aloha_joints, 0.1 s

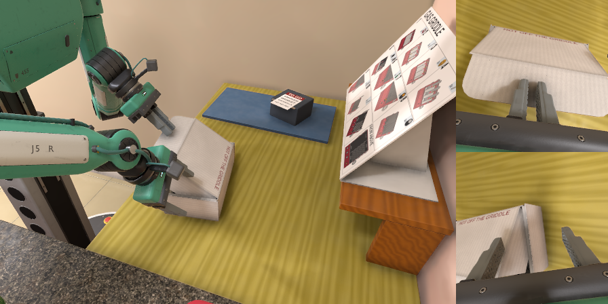R joints 96 49 -129 116 54 -26 85, 551 -169 136, 36 45 -82, 12 -89 -44, 80. L joints 4 -5 -47 127 -32 -103 37, 441 3 176, 65 5 -76, 9 -100 1, 12. Torso joints 811. Base. Camera 771 -601 617, -21 76 -61, 96 27 0
[0.070, -0.087, -0.826, 2.217, -0.563, -1.802, 0.641, 0.11, 1.681, 0.863, -2.246, 2.025, 0.943, -0.452, 1.489, 0.73, 0.811, 0.000, 0.000, 0.000]

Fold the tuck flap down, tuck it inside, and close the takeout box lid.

[0.067, -0.079, -0.829, 2.212, -0.559, -1.794, 0.651, 0.11, 1.613, 0.777, -2.150, 1.954, 1.208, -0.466, 1.315, 0.73, 0.815, 0.000, 0.000, 0.000]
